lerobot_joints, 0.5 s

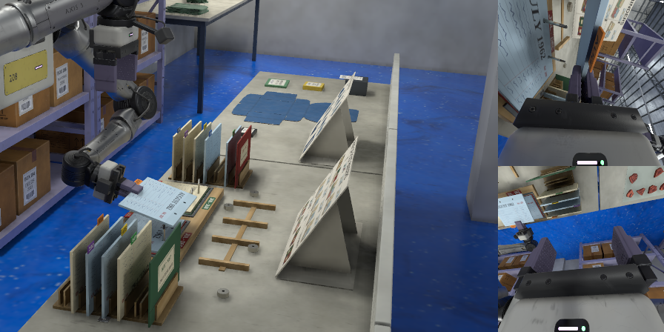R joints 106 60 -82 118 108 -105 62, 419 -280 540, 0 0 -100, 0 -100 0, 94. L joints 32 39 -110 122 -55 -97 16, 309 142 140, 97 -2 -24, 24 0 97, 6. Torso joints 497. Base. Camera 922 -1574 862, -17 93 -33, 98 20 6
{"right_j1.pos": 106.1, "right_j2.pos": 59.5, "right_j3.pos": -81.9, "right_j4.pos": 118.5, "right_j5.pos": 108.2, "right_j6.pos": -105.1, "right_j7.pos": 62.0, "right_grip.pos": 100, "left_j1.pos": 32.2, "left_j2.pos": 39.5, "left_j3.pos": -110.3, "left_j4.pos": 122.1, "left_j5.pos": -54.9, "left_j6.pos": -96.8, "left_j7.pos": 16.2, "left_grip.pos": 6, "t1.pos": 496.8, "forward.pos": 0.0, "left.pos": 0.0, "turn_left.pos": 0.0}

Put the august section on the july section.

{"right_j1.pos": 106.1, "right_j2.pos": 59.5, "right_j3.pos": -81.9, "right_j4.pos": 118.5, "right_j5.pos": 108.2, "right_j6.pos": -105.1, "right_j7.pos": 62.0, "right_grip.pos": 100, "left_j1.pos": 23.7, "left_j2.pos": 35.4, "left_j3.pos": -108.7, "left_j4.pos": 111.9, "left_j5.pos": -67.1, "left_j6.pos": -99.9, "left_j7.pos": 19.4, "left_grip.pos": 0, "t1.pos": 496.7, "forward.pos": 0.0, "left.pos": 0.1, "turn_left.pos": 0.0}
